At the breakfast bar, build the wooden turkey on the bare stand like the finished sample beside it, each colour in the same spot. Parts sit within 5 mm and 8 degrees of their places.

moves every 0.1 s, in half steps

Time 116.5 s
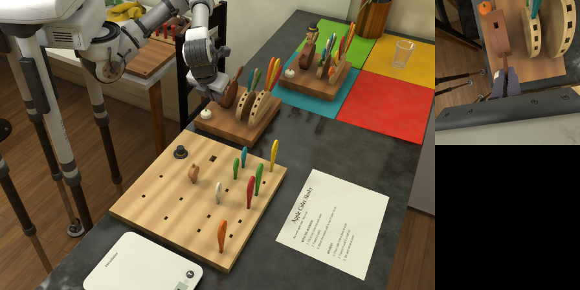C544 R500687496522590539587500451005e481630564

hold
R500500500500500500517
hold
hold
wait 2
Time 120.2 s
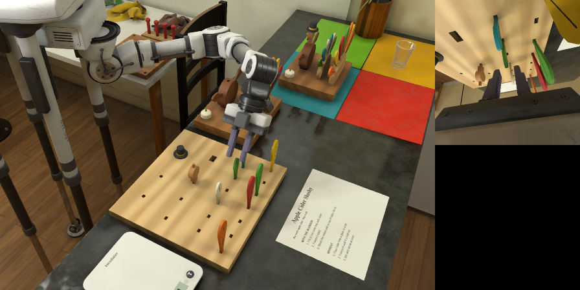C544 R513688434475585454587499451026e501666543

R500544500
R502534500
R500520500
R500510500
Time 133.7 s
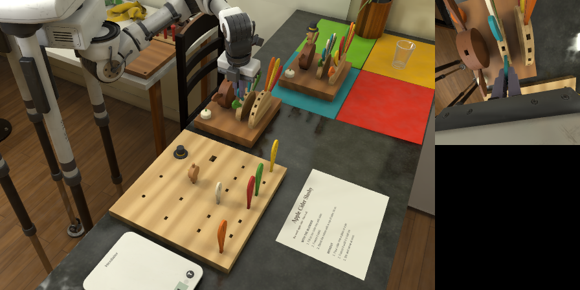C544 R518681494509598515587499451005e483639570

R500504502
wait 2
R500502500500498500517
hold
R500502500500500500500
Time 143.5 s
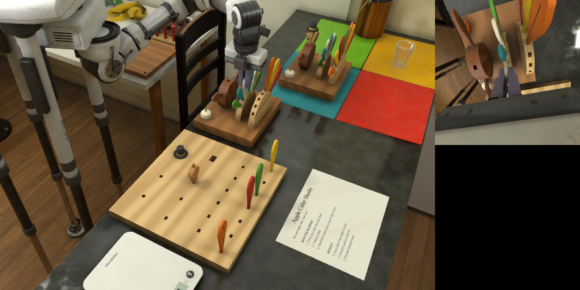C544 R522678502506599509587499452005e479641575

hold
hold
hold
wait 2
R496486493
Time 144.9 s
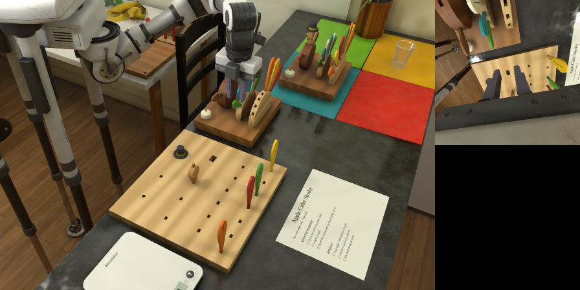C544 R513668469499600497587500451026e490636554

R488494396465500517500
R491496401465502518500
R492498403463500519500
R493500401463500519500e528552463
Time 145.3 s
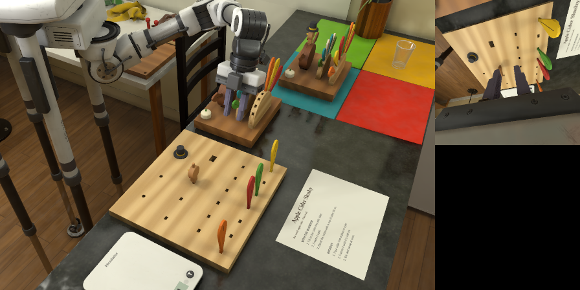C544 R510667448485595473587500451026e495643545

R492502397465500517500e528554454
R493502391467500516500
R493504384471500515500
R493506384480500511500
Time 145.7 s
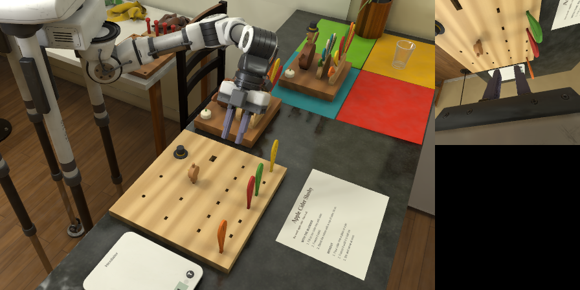C544 R508667425474584452587499451026e501652534

R493506384489500505500
R492506387
R492510389
R490514389
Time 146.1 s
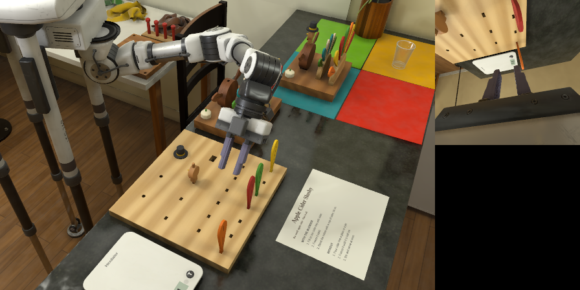C544 R506668401471581448587500451026e501653514

R488516390
R484518399
R484522413
R488524441
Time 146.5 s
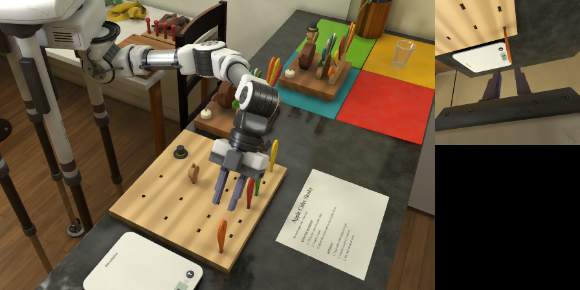C544 R503672380471581448587500451026e496652494

R494522466
R499512488
hold
hold
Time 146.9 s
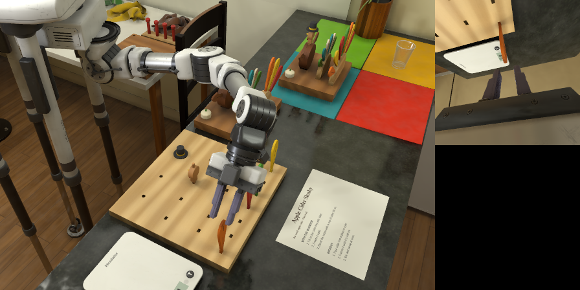C544 R502675376472581448587499451026e495654490

R500516500e504516501
R500532502
R500548502500498500500
R500550502
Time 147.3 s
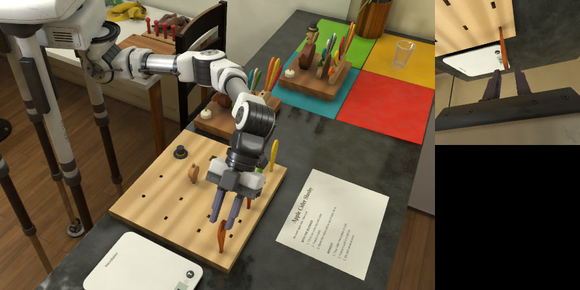C544 R502680376472581448587499451026e497657491

R500546500
R500534500
R500518500
hold
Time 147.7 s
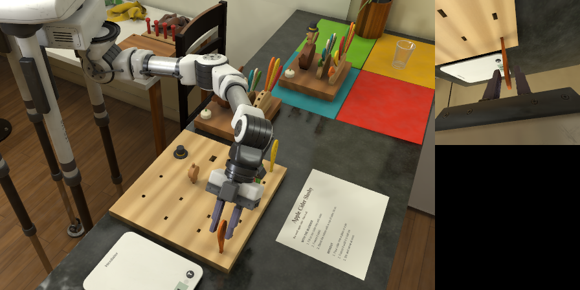C544 R502688376472581448588499452026e498661493

hold
R500500500500500500474
hold
hold
hold
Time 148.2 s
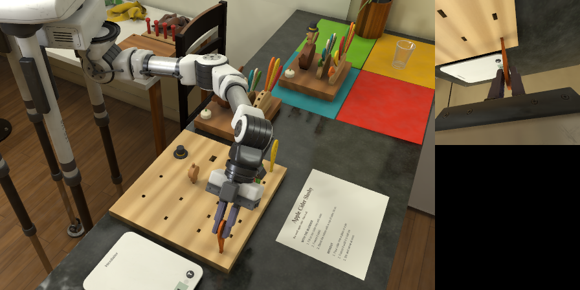C544 R502688376472581448588499452006e498661493

hold
hold
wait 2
R500484500
R500470502
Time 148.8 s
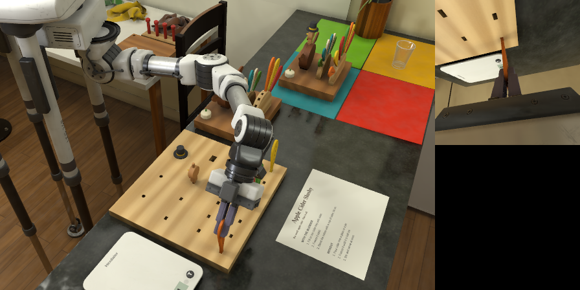C544 R502687376472581448588499452005e498661492

R500460510504500499500
R502460524507500496500
R507454554515500492500
R512454584522500489500
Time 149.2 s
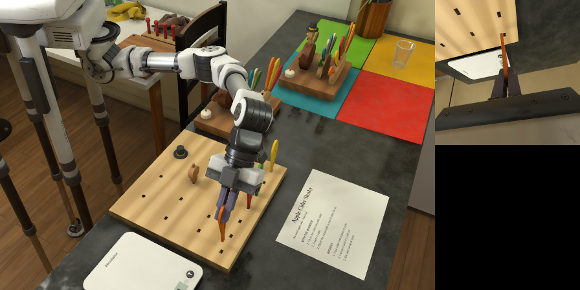C544 R503678382475584452588499452005e497654495

R513462600527500485500
R514476602533500484500
R513490600535500483500
R510500596537500483500
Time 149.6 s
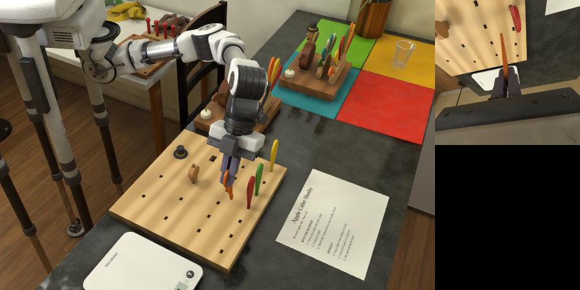C544 R506673402486595471588499452005e496643504

R510508594537502481500
R510510592537502481500e492470529
R510514592537500481500
R510516594537500481500
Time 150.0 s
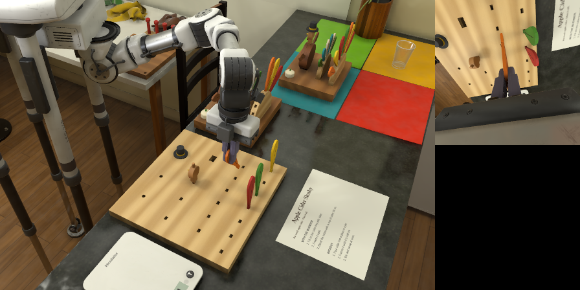C544 R508675422499600496587499451005e495636511

R511518600537500481500
R513516606537500483500
R515514614535500483500
R517512617531500484500
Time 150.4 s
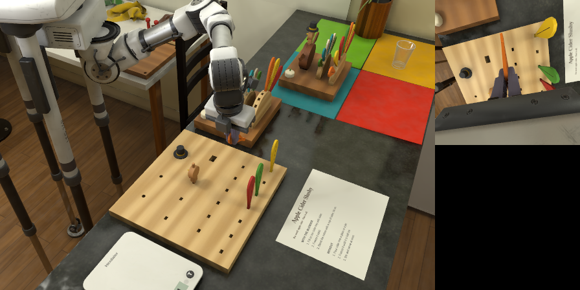C544 R511678444513597522587499451005e493629520

R520510612526500488500
R521510598520500491500e489490558
R518510568511500495500e494500545
R514508540e497504531
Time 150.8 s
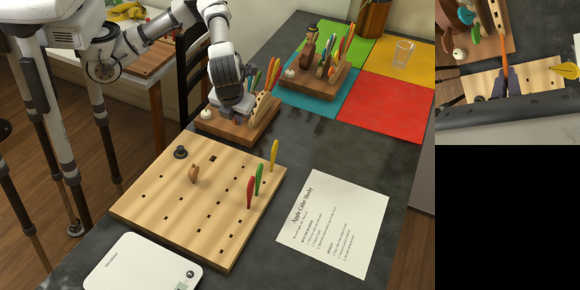C544 R515681464520591535587500451005e490627532

R508504519
hold
hold
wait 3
R500502502
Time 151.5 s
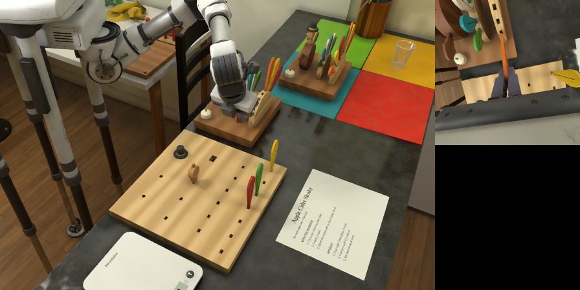C544 R517681466520591535587500451005e490627535

R501504504
R503506505
R504506507
R504504507
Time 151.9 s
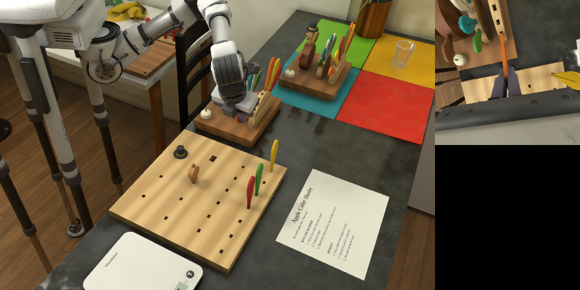C544 R517682467520591535587500451005e490627536

R504504507
R506504507
R506506509
R504506509
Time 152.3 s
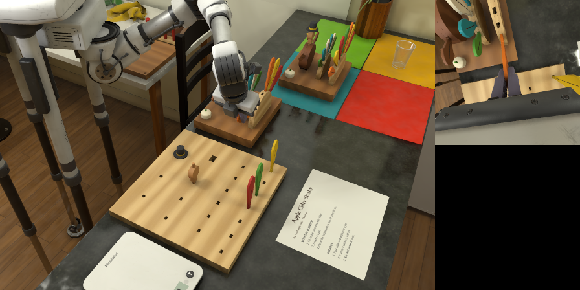C544 R518683469520591535587500451005e490628537

R504506507
R504504507
R504504507
R504506509
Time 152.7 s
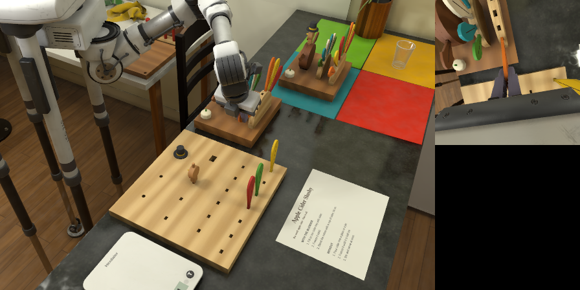C544 R519684470520591535587500451005e490628538

R504506509
R504506507
R504504507
hold
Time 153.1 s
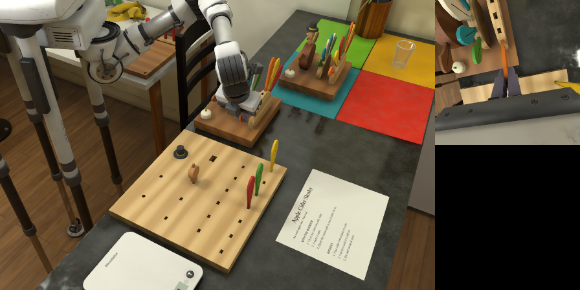C544 R520685472520591536587500451005e490629540

hold
hold
R500502500500500500517
hold
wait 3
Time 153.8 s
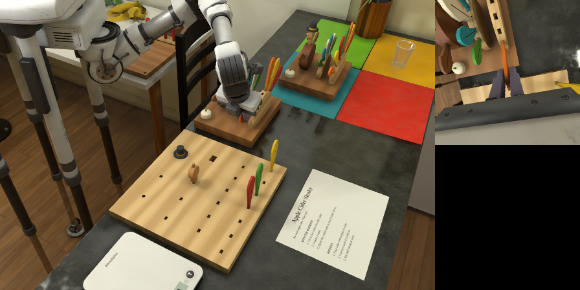C544 R520686472520591536587500451017e490629540

hold
hold
hold
R496488493496500501500
R491474481491500504500
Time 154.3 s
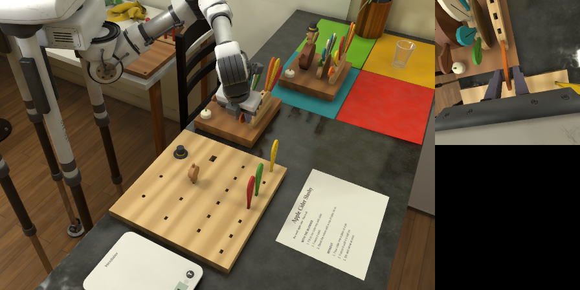C544 R520685472520592535587500451022e490629540

R489458472482500510500
R492448465473500515500
R498446466469498516500
R507448468467498518504
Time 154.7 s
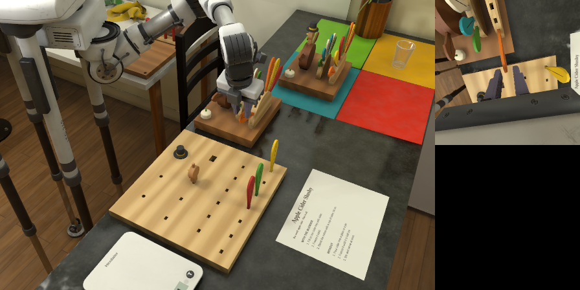C544 R518675465511598519587499452022e490629542

R519456469467500518500
R530464470465500517500
R536476469465500517500
R540486468467500518500
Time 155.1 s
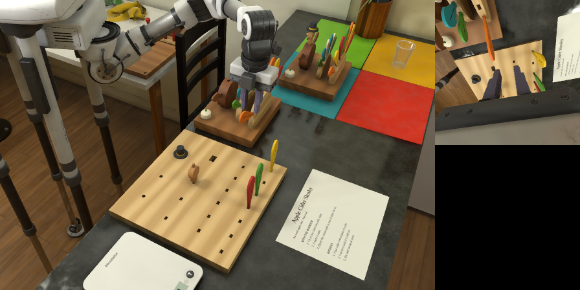C544 R523667459498600494588499452026e492634543

R538496462467500518500
R537502458467500518500
R538508454467500516500
R538516452467500516500
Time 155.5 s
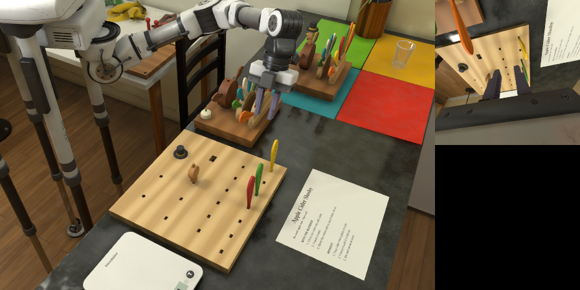C544 R531667450485595471588500452026e497643540

R536528450469500516500
R533534455475500514500
R519534469483500508500
R508528484491498504500
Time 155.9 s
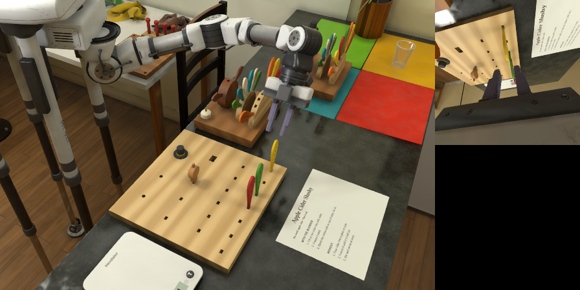C544 R537673441475586455587500451026e500653536

R501516496
R500506500500500500500
hold
hold
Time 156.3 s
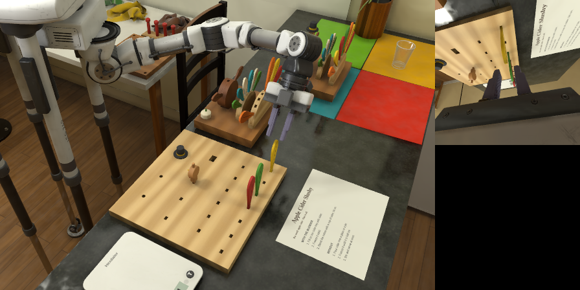C544 R538675441475585454588500452026e501655536

R500514500e502514501
R500532500500500498500
R500546500
R500550500
